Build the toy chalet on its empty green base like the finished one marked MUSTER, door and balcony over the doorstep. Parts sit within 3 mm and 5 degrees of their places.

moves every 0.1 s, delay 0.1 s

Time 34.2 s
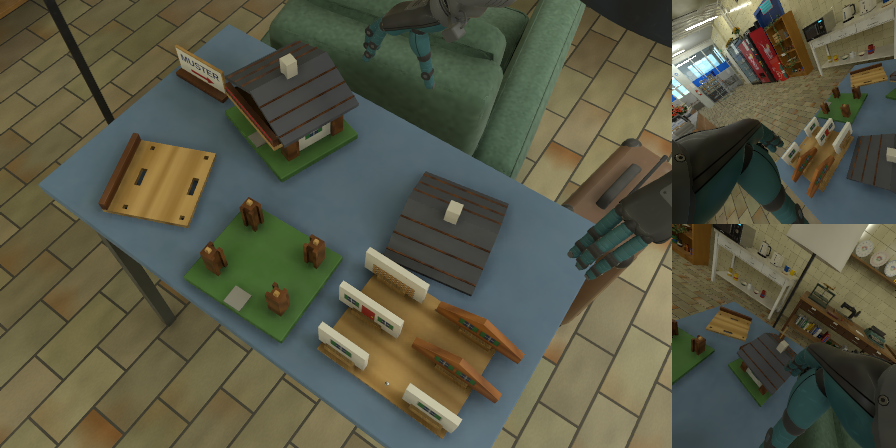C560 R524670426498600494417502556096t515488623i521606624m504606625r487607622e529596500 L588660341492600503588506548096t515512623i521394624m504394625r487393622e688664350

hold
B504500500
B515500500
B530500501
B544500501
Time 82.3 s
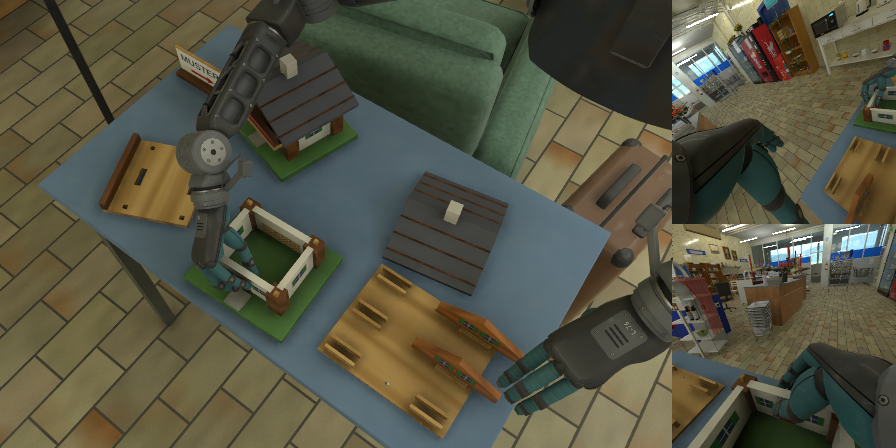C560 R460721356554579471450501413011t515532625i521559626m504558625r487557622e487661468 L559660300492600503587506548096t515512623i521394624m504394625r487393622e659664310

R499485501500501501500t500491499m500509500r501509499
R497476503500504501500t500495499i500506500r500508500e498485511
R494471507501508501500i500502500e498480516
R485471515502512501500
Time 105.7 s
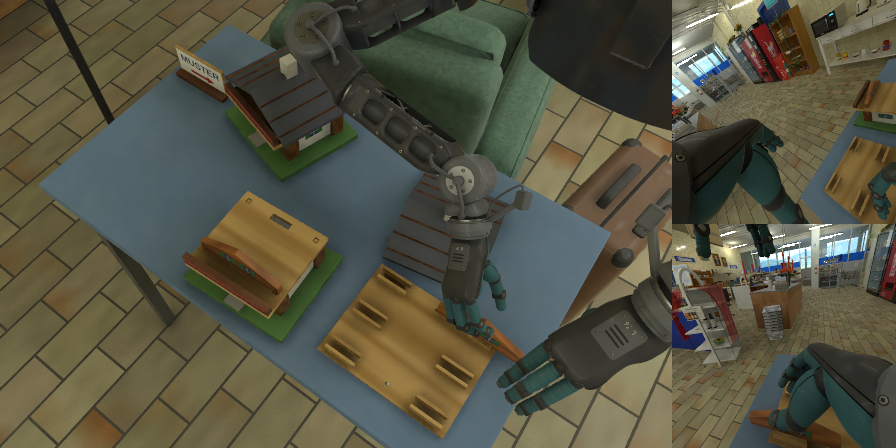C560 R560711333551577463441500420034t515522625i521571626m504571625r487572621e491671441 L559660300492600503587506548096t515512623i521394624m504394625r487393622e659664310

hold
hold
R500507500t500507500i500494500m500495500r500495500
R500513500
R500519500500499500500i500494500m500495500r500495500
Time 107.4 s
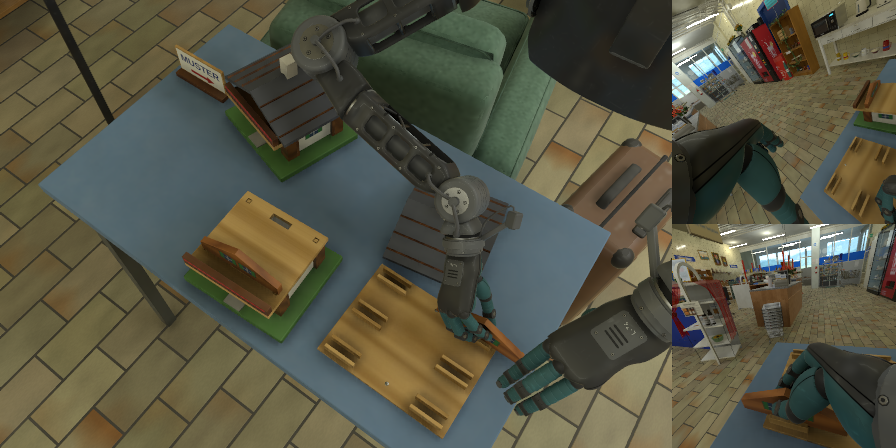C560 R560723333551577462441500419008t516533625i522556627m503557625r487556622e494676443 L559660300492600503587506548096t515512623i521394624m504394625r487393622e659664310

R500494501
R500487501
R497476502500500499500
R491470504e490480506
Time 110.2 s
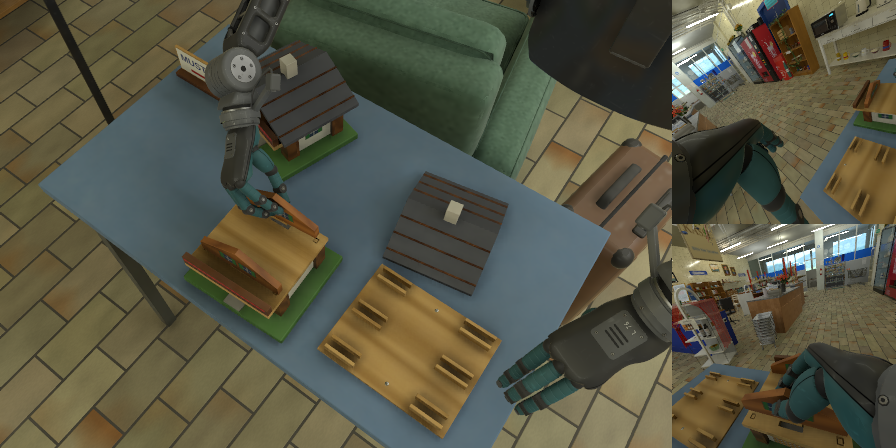C560 R474699379559572463447499415008t516533625i522556627m503557625r488556622e493646498 L559660300492600503587506548096t515512623i521394624m504394625r487393622e659664310

R501503500500501500500
R501505501499502499500
R500506501
R500506501
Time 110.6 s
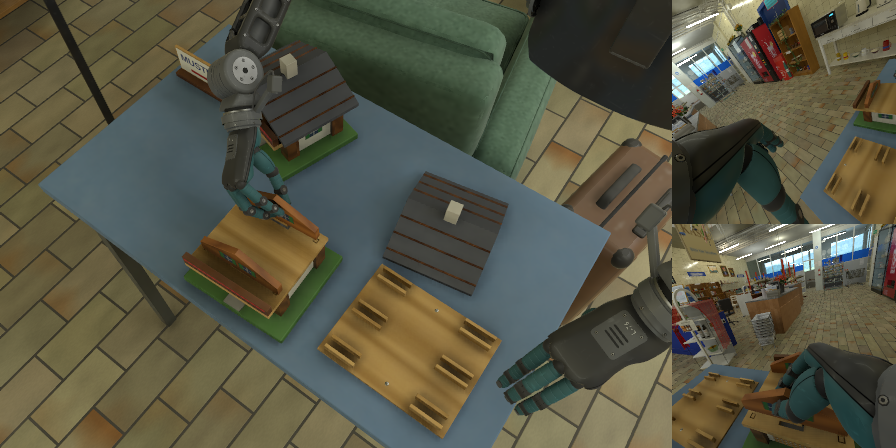C560 R474700379559571462446499416008t516533625i522556627m503557625r488556622e493646498 L559660300492600503587506548096t515512623i521394624m504394625r487393622e659664310

R500505500
R500504500
R499502501
R498501501
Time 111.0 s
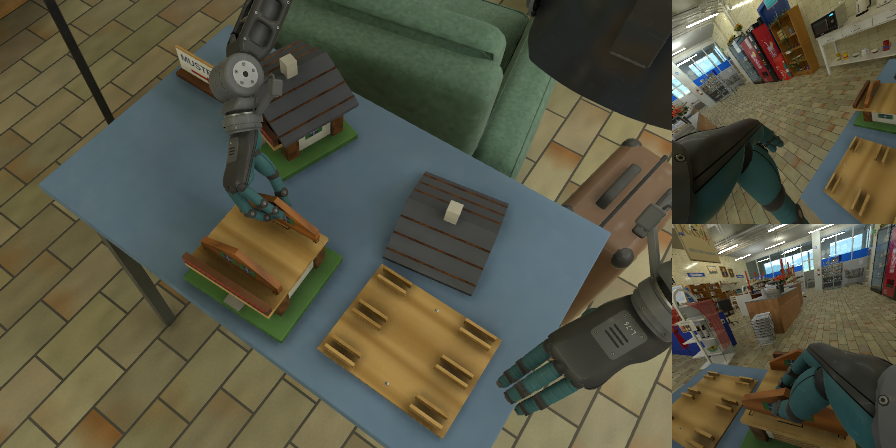C560 R474702379559571462446499416008t516533625i522556627m503557625r488556622e493646498 L559660300492600503587506548096t515512623i521394624m504394625r487393622e659664310

R499501500501500501500
R501502499501500503500
R502503499502500504500
R502504499502500504500
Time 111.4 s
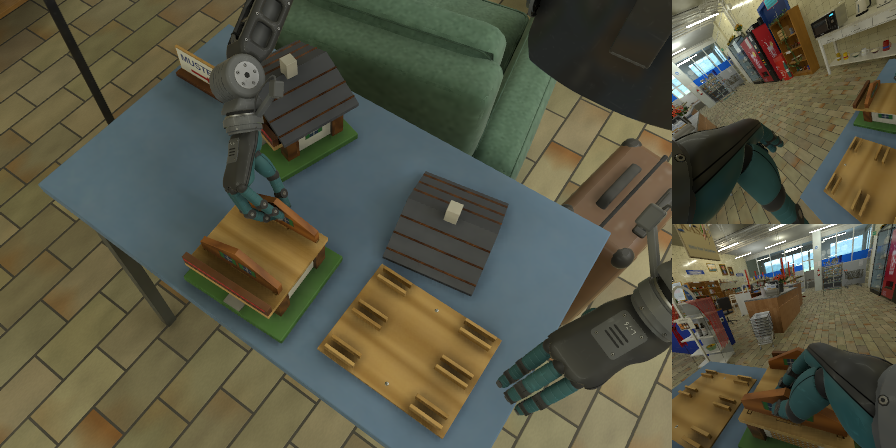C560 R474703379556574463446499416008t516533625i522556627m503557625r488556622e493646498 L559660300492600503587506548096t515512623i521394624m504394625r487393622e659664310

R502503498502500503500
R502502499
R501501499
hold
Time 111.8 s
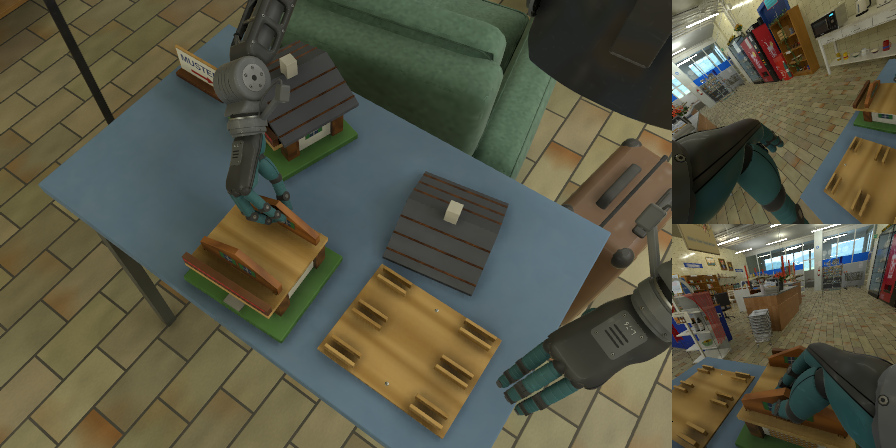C560 R475704379554576464446499416008t516533625i522556627m503557625r488556622e493646497 L559660300492600503587506548096t515512623i521394624m504394625r487393622e659664310

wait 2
Rt500504499i499497499r500499499
R501500500t499500500i500499500r500500501
R501499500t500498500i500502500m500502500r500502500
R500497500t500496500i500504500m500505500r500504500
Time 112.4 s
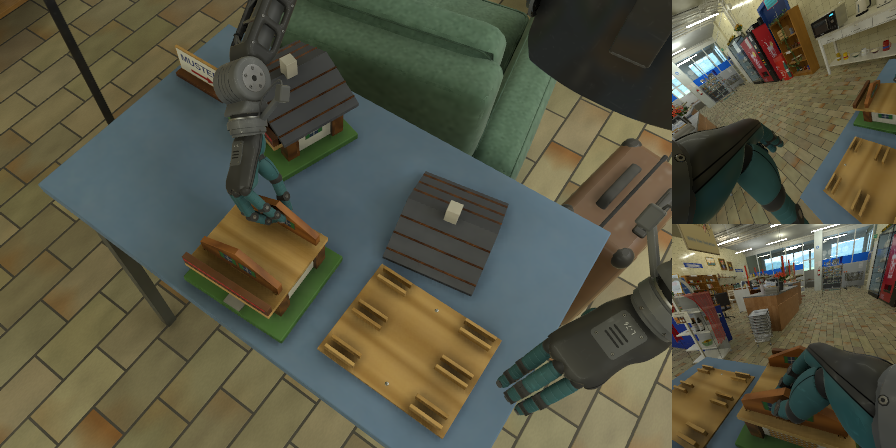C560 R475704379554576464446499416010t516532626i521557627m503557625r487556623e493646497 L559660300492600503587506548096t515512623i521394624m504394625r487393622e659664310

R500492500t500491499i500515499m500511500r500512499
R500485500t500481499i500527499m500517500r500523499
R502478500501497500500i500520498m500518500
R504475500501492501500t499489500r500514500
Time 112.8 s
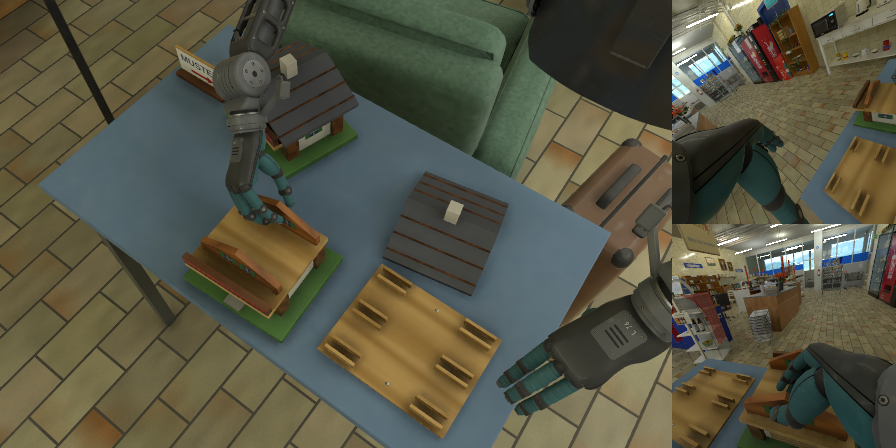C560 R475700378555576464446499416039t516519625i522576626m503571625r487572622e493646498 L559660300492600503587506548096t515512623i521394624m504394625r487393622e659664310

R511476500500487501500r500505500
R518480501500483501500
R525486502501481501500t500501500i500500501
R528491502501481501500
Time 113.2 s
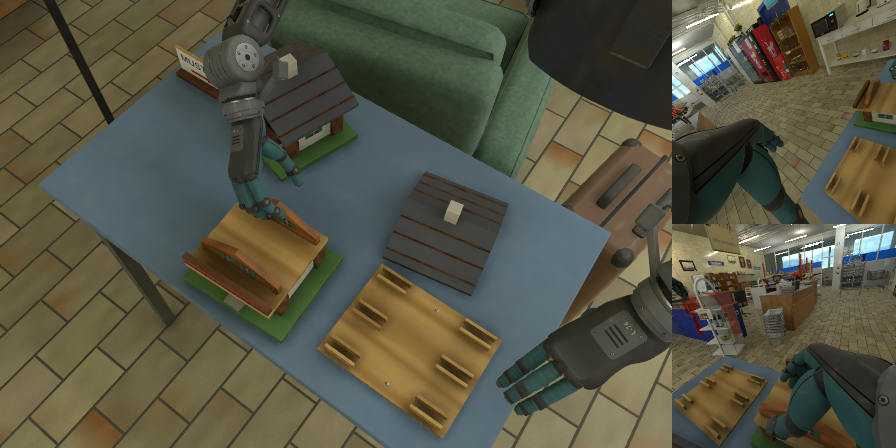C560 R481691379559577476464499407053t515512625i521581625m503580625r487581622e492645496 L559660300492600503587506548096t515512623i521394624m504394625r487393622e659664310

R531495502501481501500
R532498502500481501500e495499491
R534501502500481501500
R535502503500481501500
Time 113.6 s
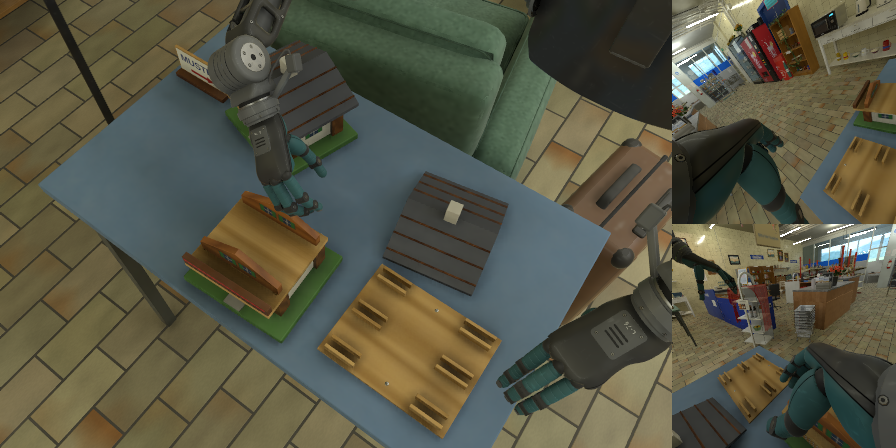C560 R492689380562578491487499401052t515513625i521581626m503580625r487581622e491646494 L559660300492600503587506548096t515512623i521394624m504394625r487393622e659663310

R536505503501481502500
R536505503500481502500
R536506503500481501500
R536507503500481501500
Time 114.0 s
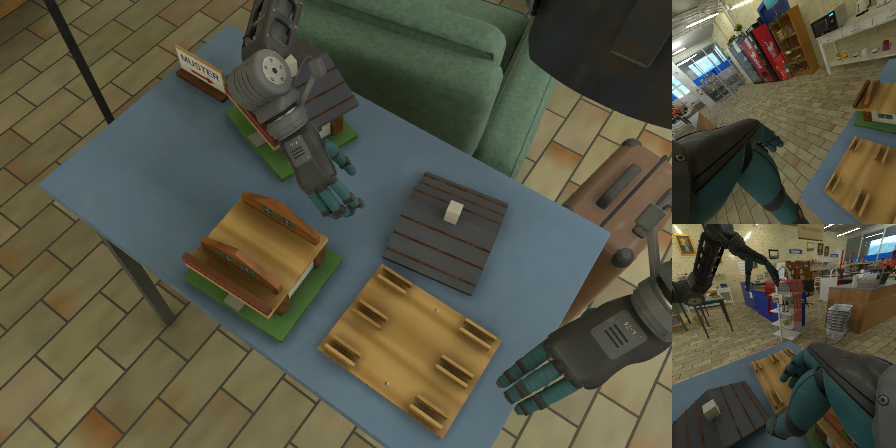C560 R508691382559580510518499402052t515513625i521581626m503580625r487581622e489647488 L559660300492600503587506548096t515512623i521394624m504394625r487393622e660663310

R536508503500481501500
R537509503500481501500e495504482
R537509503499481501500e495503480
R536509503499481501500e495502478
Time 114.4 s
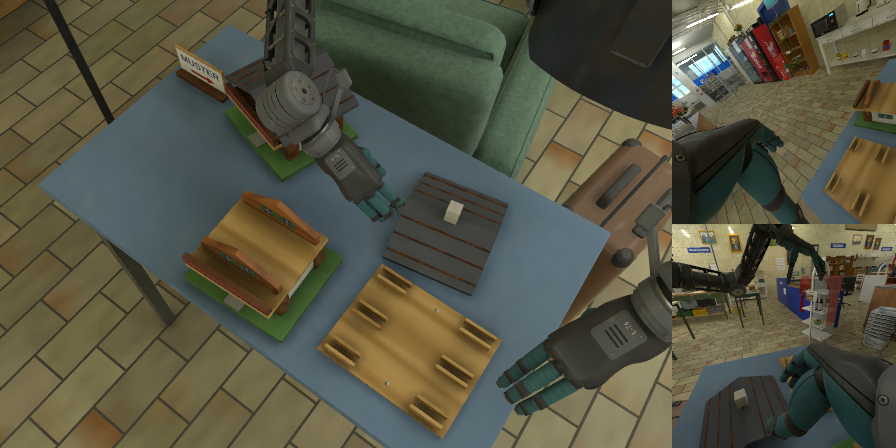C560 R524695384553581526544500410052t515513625i521581626m503580625r487581622e487649480 L559660300492600503587506548096t515512623i521394624m504394625r487393622e660663310

R535510503499481501500e496507476
R535511504499481502500e497509475
R534512503499481501500e497507475
R533512503499481501500e498507472
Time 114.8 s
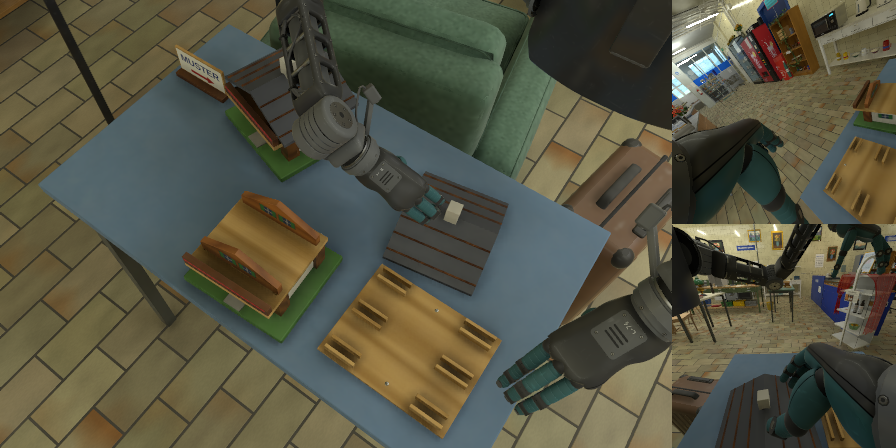C560 R538699386542582538567500426052t515513625i521581626m503580625r487581622e485652470 L559660300492600503587506548096t515512623i521394624m504394625r487393622e659664310

R529510503499482501500
R526510503499483501500
R520509502499485501500
R513507501499488501500
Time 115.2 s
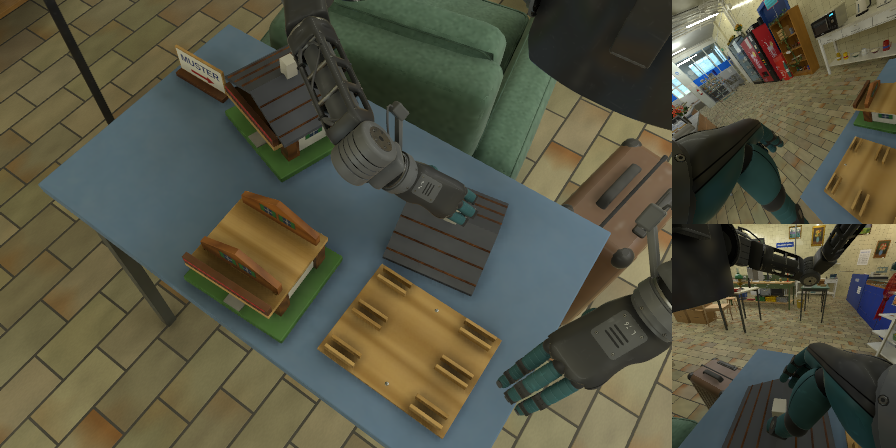C560 R549703387530583546584500445052t515513625i521581626m503580625r487581622e485655459 L559660300492600503587506548096t515512623i521394624m504394625r487393622e659663310

R507504500500492500500
R503503500500495500500
hold
R500500500500499500500
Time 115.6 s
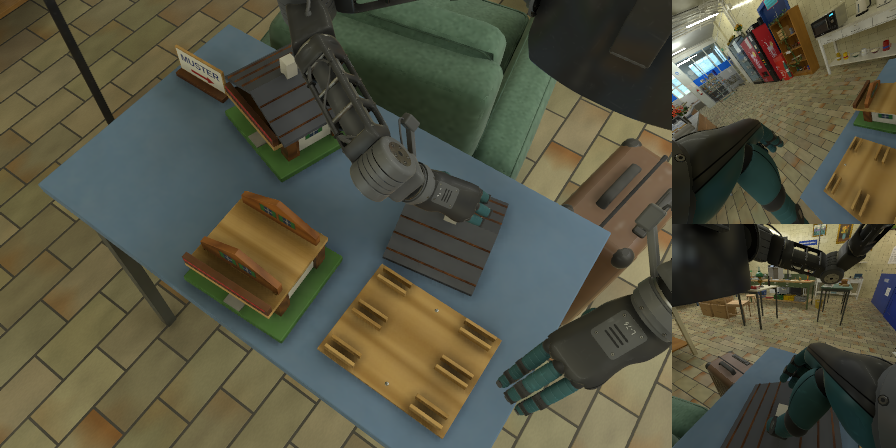C560 R552705387525584549589500455052t515513625i521581626m503580625r487581622e485656455 L559660300492600503587506548096t515512623i521394624m504394625r487393622e659664310

hold
hold
R500507500t500505500i500495500m501495501r500495500
R500514500
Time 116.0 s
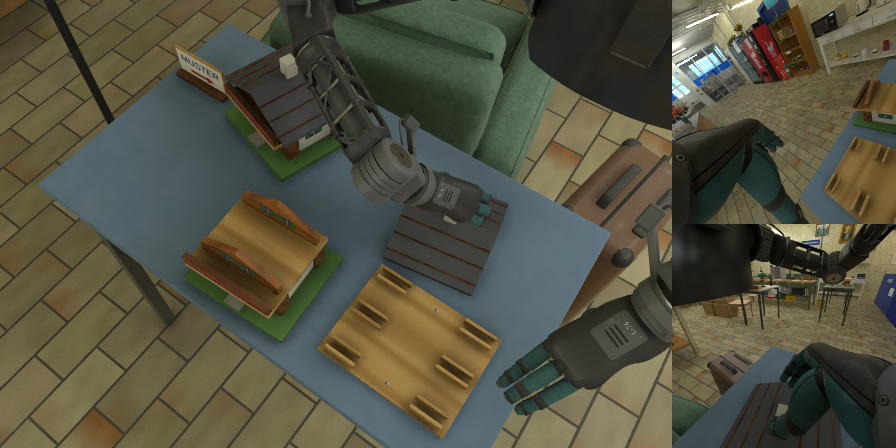C560 R552706387525584549589500455051t515514625i521580626m504579625r487580622e485657455 L559660300492600503587506548096t515512623i521394624m504394625r487393622e659664310

R500519500i500494499m500495500r500495500
R500520500t500505500i500493500m500494500r500495500
R500519500t500505500m500494500r500495500
R500516500t500505500i500495500m500495500r500495500e501503498
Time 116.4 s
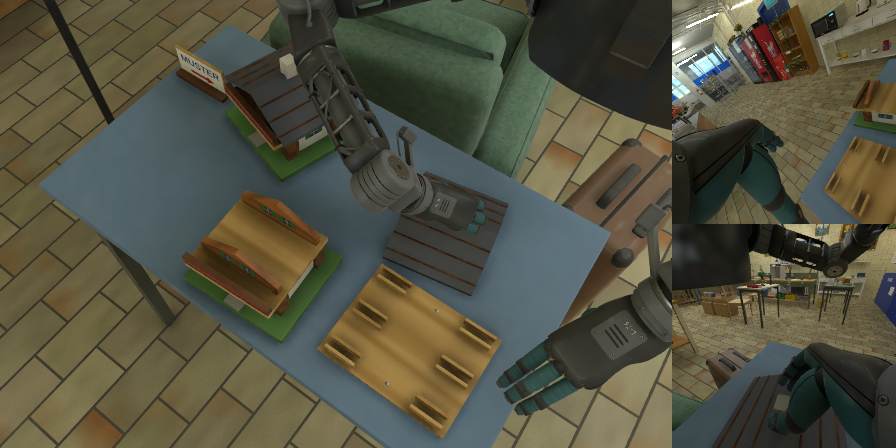C560 R552713388525584549589500455038t515519625i521573626m504573625r487574622e486659454 L559660300492600503587506548096t515512623i521394624m504394625r487393622e659664310

R500512500t500505500i500494500m500494500r500495500e500500498
R500508500t500506500i500494500m500494500r500495500
R500505500t500506500i500494500m500495500r500495500
Rt500506500i500494500m500494500r500495500
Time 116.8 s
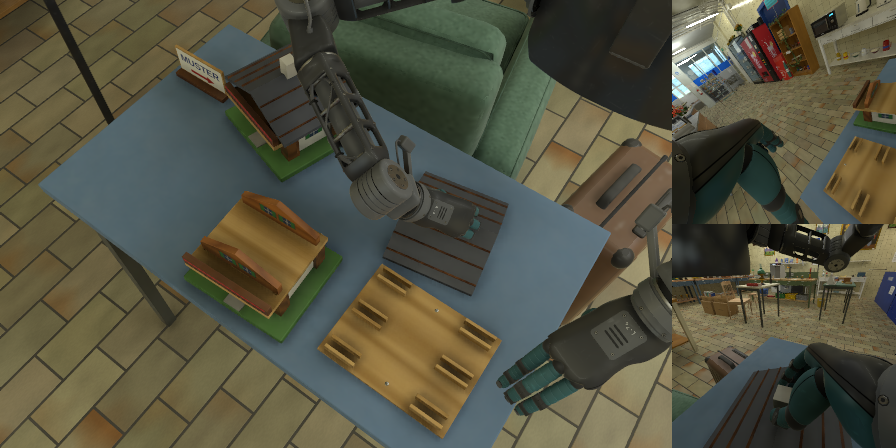C560 R552718388525584549589500455024t515527625i521565626m504565626r487567622e486660454 L559660300492600503587506548096t515512623i521394624m504394625r487393622e659664310

Rt500506499i500498499m500500499r500495500
Rt500504499i499497499m500498499r500492500
Rt500512496i499493497m500497498
Rt501518494i499488497m500493498
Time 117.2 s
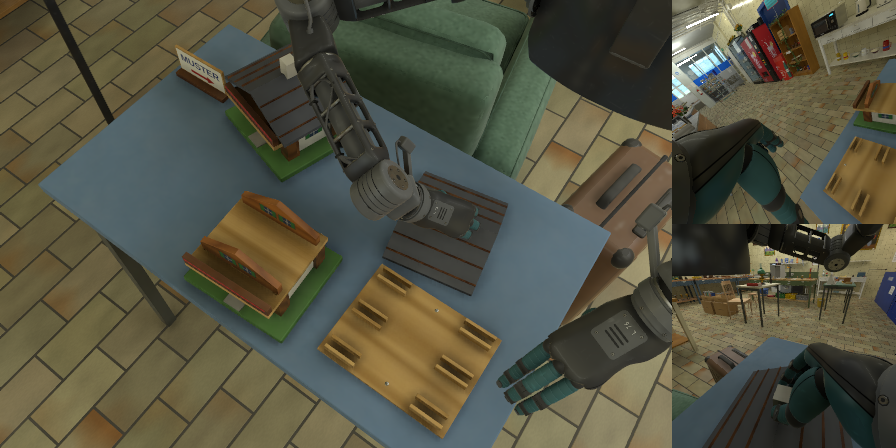C560 R552718388525584549589500455020t515529625i521564625m504565625r487559622e486660454 L559660300492600503587506548096t515512623i521394624m504394625r487393622e659664310

R500498500t502520493i500487496
R500493500m500493498
R499486499500501500500t502519494
R495477499500506500500
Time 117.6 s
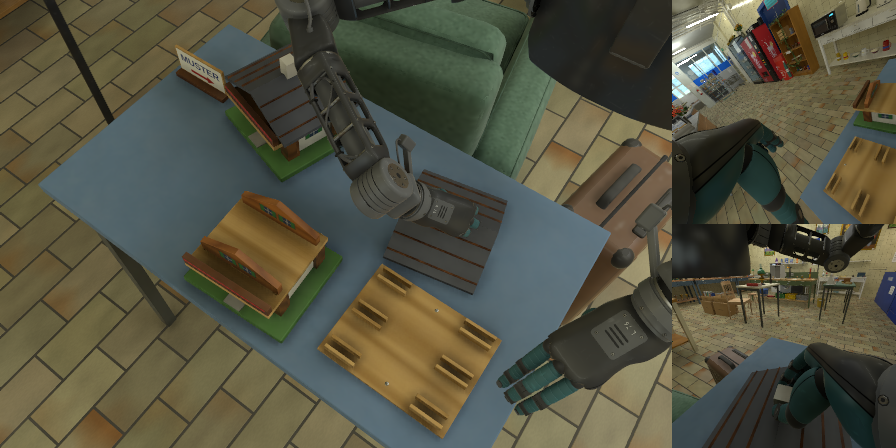C560 R552715388525584549589500455019t515530624i522564626m504565626r487558622e486659454 L559660300492600503587506548096t515512623i521394624m504394625r487393622e659664310

R490470498500511500500
R481466497499515499500
R474465495499518499500
R468467494500519499500
